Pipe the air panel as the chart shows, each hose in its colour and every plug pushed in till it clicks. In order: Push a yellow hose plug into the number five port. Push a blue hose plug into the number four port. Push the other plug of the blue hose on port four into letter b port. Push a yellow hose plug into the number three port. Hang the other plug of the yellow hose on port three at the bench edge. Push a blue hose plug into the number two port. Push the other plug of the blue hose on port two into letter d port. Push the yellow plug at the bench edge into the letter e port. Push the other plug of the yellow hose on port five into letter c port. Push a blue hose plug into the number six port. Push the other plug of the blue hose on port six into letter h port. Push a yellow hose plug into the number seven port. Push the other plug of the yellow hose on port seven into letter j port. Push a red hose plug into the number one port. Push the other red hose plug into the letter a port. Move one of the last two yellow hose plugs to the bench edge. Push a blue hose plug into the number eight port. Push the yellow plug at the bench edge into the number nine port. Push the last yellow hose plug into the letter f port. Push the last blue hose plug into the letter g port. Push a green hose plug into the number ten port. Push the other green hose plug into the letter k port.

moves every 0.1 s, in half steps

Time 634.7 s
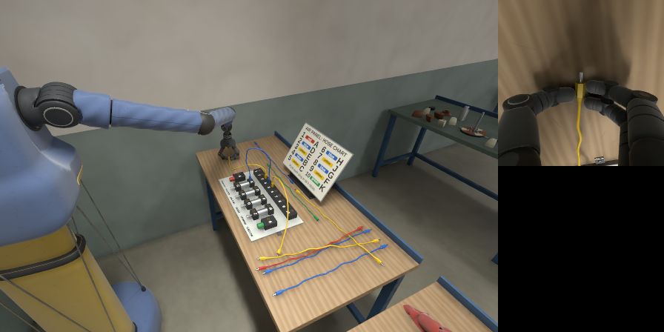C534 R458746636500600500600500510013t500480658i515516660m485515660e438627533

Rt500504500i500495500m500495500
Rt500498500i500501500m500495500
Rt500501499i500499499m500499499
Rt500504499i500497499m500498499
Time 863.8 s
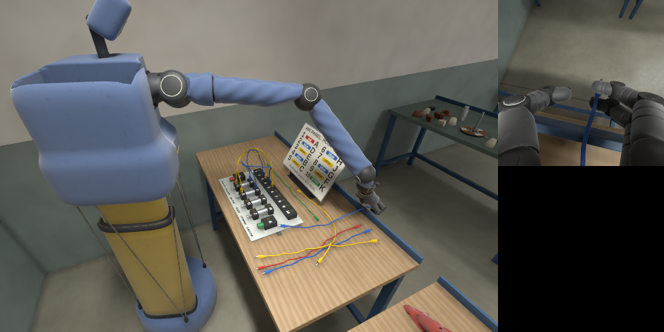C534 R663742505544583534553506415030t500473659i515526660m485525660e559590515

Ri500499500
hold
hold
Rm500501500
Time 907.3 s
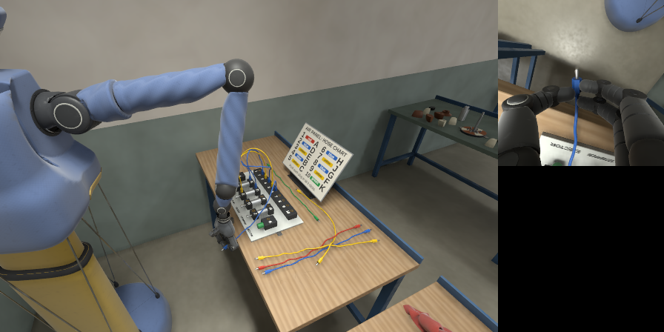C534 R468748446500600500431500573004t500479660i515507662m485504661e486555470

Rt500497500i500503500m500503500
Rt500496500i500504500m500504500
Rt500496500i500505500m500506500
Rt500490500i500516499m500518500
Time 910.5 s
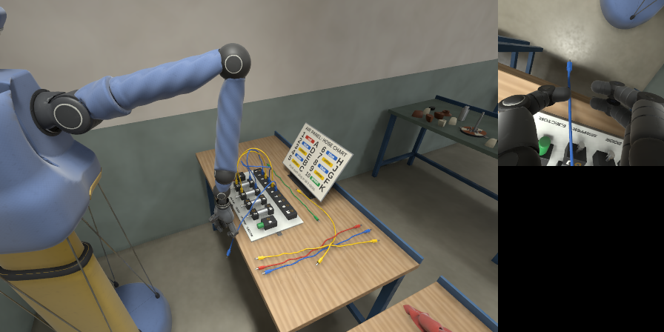C534 R467738458500600500431500573031t500473659i515525660m485526661e484544472

R481506469500502500500
R472518451501508498500
R470530442502514496500
R473548445502516496500
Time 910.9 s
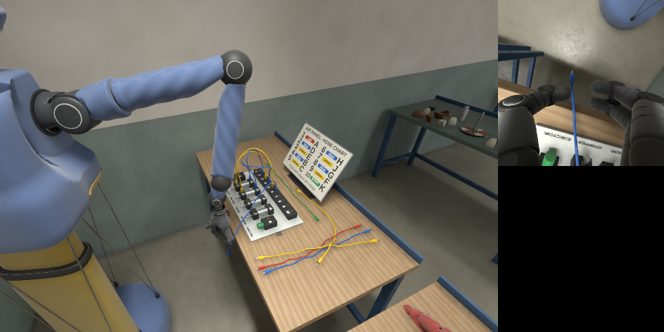C534 R463742450501600501435500576031t500473659i515525660m485526661e485550471

R482560458502518496500
R496568476502518496500
R508568493502514496500
R516554503502508496500
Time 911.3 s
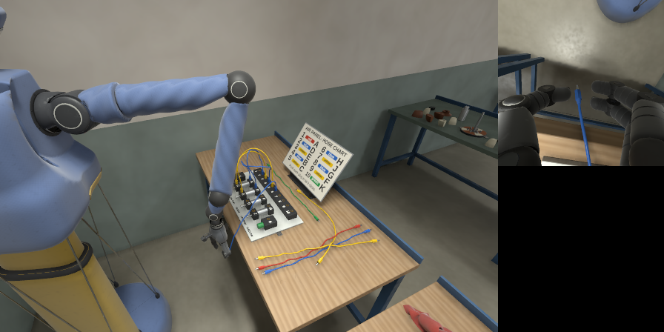C534 R462756444503600502445500583031t500473659i515525660m485526661e488566468

R518536509499504497500
R514514509
hold
hold
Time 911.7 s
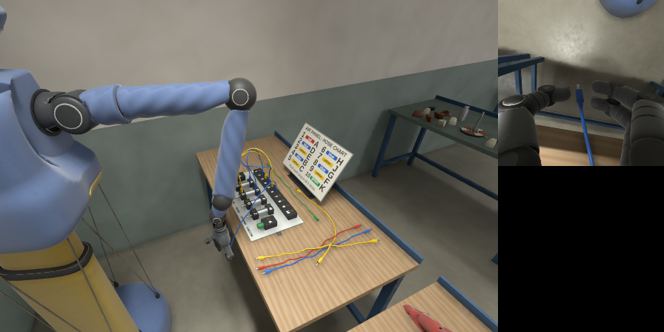C534 R465761446504600501446501584031t500473659i515525660m485526661e488570468

R498498499
hold
hold
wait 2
R505506503503502499500
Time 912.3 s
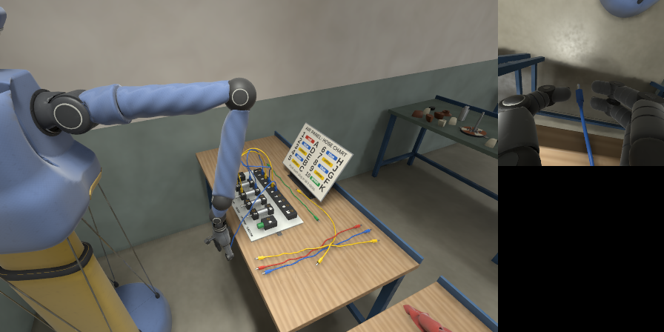C534 R465761446504600501446501584031t500473659i515525660m485526661e488570468

R514516507
R520520509503504499500
R521518512503504499500
R519512511
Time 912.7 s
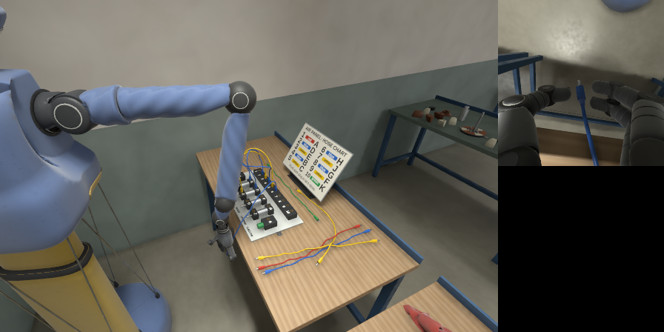C534 R469765448504600503449500586031t500473659i515525660m485526661e488573467

R512508508
hold
R500500500
hold
hold
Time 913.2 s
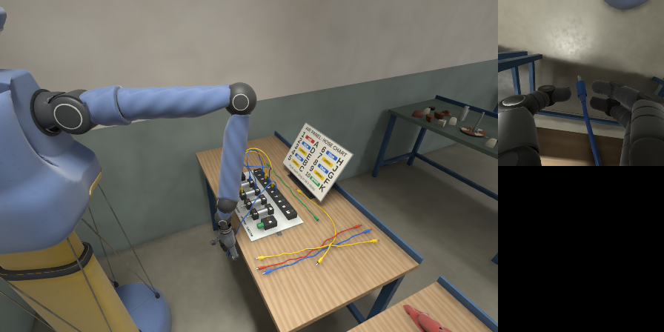C534 R470767449504600503449499586031t500473659i515525660m485526661e488574467

Rt500504500i500495500m500495500
Rt500505500m500494500
Ri500494500m500494500
Rt500503500i500494500m500494500
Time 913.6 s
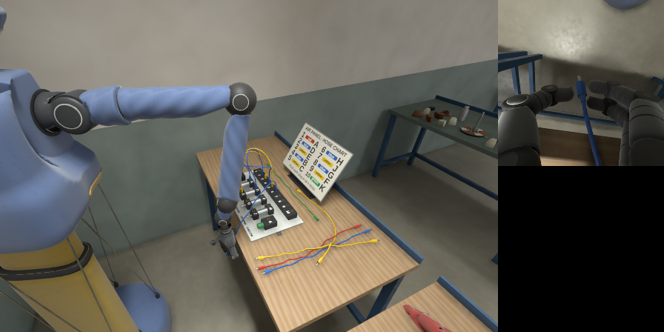C534 R470767449504600503449499586021t500477659i515521660m485521661e488574467

Rt500503500i500495500m500494500
Rt500503500i500494500m500494500
Rt500504500i500495500m500495500
Rt500504499m500496499
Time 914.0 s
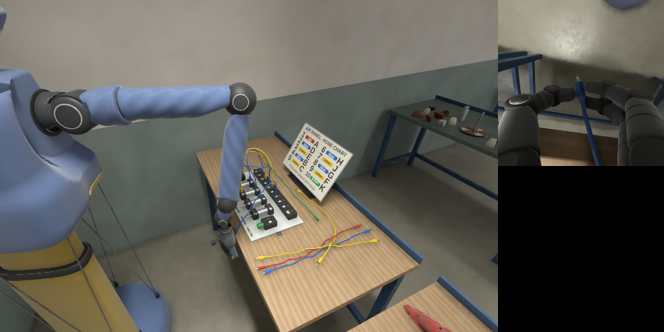C534 R470767449504600503449499586011t500481659i515514661m485514661e488574467

Rt500504499m500498499
Rt500503498i500497498m500497498
Rt500509494i500490494m500491495
Rt500515490i500485491m500487492
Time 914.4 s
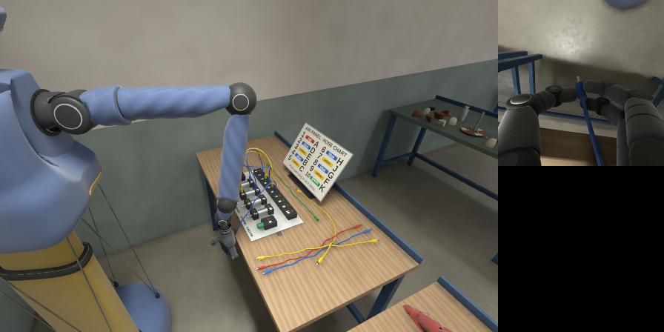C534 R470767449504600503449499586005t500483658i515513660m485509658e488574467

Rt500514491i500486492m500490494
Rt500513492i500486493m500496499
Rt500510494i500488495m500503504
Rt500506497i500490496m500507506
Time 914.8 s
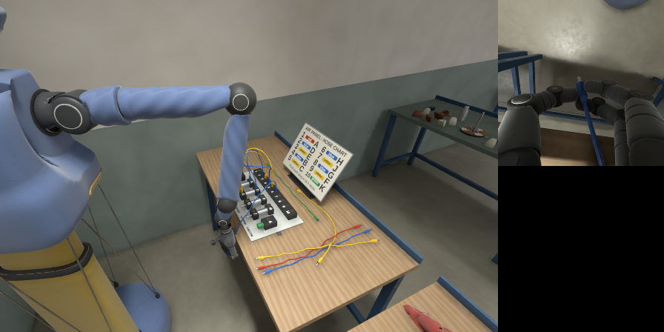C534 R470767449504600503449499586001t500485658i515514661m485503656e488574467

Rt500503498i500493497m500508506
Rt500502499m500507504
Rt500501499i500494497m500503501
Rt500501499i500495498m500500499
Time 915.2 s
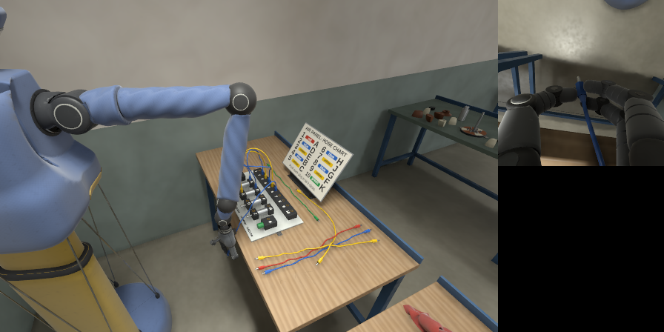C534 R470767449504600503449499586005t500484659i515513661m485509660e488574467

Rt500501499
hold
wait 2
R498480499
R496462498501500498500
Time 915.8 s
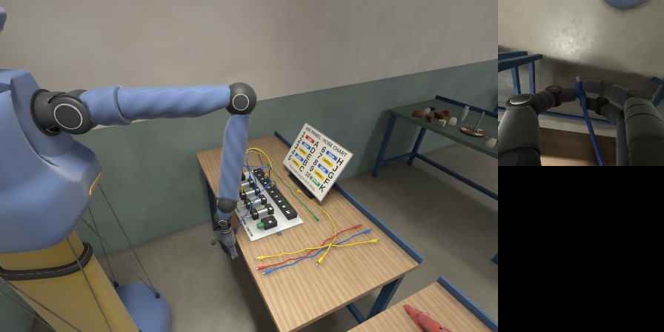C534 R470766449504600503449499586005t500483659i515512661m485509659e488573468

R496440498504498497500
R494424499505498498500t500503499
R497402501508496497500i500495498
R500390504511494496500
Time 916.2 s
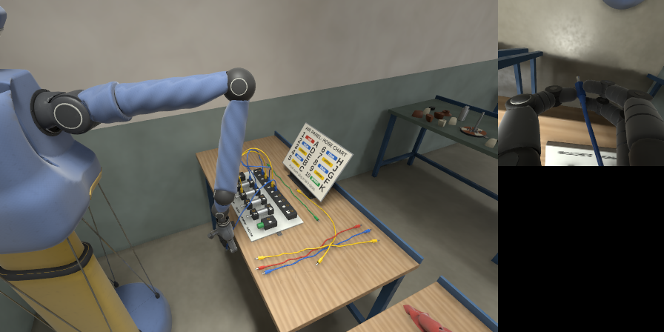C534 R470751449506600506447498585005t500483659i515512661m485509659e487559469

R508386511511492494500
R515388516513492495500
R527394528514492493500t500502499i500496498
R538404538515492492500
